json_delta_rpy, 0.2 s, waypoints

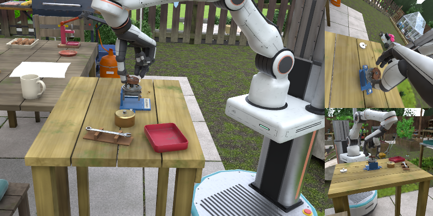R 602 -176 117, -2 0 -100, -93 -37 2, 64, tips 21 24 177, 34 109 178, 9 109 178, -14 57 94, -30 55 85. Base. Camera 1139 783 477, -53 -75 -40, -83 55 6

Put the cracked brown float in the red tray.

{"arm": {"position": {"x": -0.3, "y": 0.4, "z": -8.8}, "rotation": {"roll": 0.0, "pitch": 0.1, "yaw": 0.0}, "thumb": {"thumb_x": 0.1, "thumb_y": -0.2, "thumb_z": 0.0}, "index": {"index_x": 0.0, "index_y": 0.5, "index_z": -0.1}, "middle": {"middle_x": 0.0, "middle_y": 0.7, "middle_z": 0.0}, "ring": {"ring_x": -0.1, "ring_y": 0.0, "ring_z": 0.1}, "little": {"little_x": 0.3, "little_y": 0.0, "little_z": 0.1}}}
